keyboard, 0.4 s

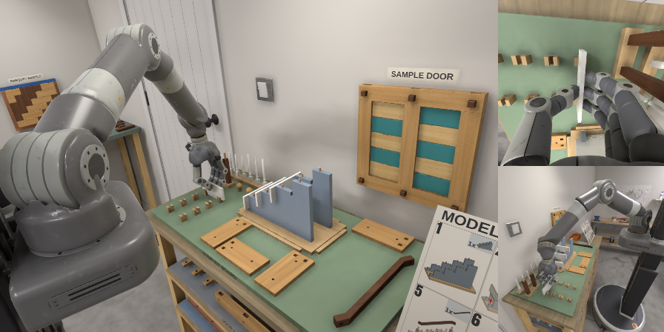R -205 566 1145, 8 99 6, 75 -10 65, 1, tips 0 -13 175, 30 11 177, 0 11 177, -30 11 177. Base. Camera 647, -4 41 91, 99 11 0

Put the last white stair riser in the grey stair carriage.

> r15 x1 index 0 -1 1 ring 0 -1 1
